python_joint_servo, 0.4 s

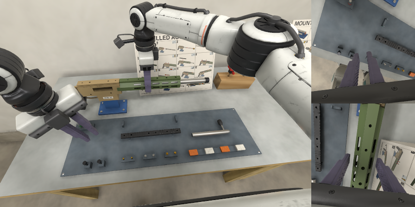R joints 93 0 -96 47 96 -88 137, 580 -17 953, 1 -1 -100, 100 1 1, 66. L joints 89 61 -86 130 93 -81 -78, 353 180 962, 3 -19 -98, 55 -82 18, 19. Torso joints 382. Base. Head -6 51. Camera 146 -8 1345, 63 -7 -78, -10 -99 0
right.servo_j([1.625, 0.002, -1.672, 0.827, 1.671, -1.532, 2.386])
right.gripper.move(0.066)
left.servo_j([1.546, 1.065, -1.509, 2.265, 1.631, -1.416, -1.361])
left.gripper.move(0.019)
torso.move(0.382)
base.move(0.000, 0.000, 0.000)
head.move(-0.103, 0.888)

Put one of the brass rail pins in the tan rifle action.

right.servo_j([1.709, 0.060, -1.686, 0.929, 1.715, -1.566, 2.316])
left.servo_j([1.490, 0.685, -1.673, 2.264, 1.424, -1.462, -1.450])
base.move(0.000, 0.000, -0.001)
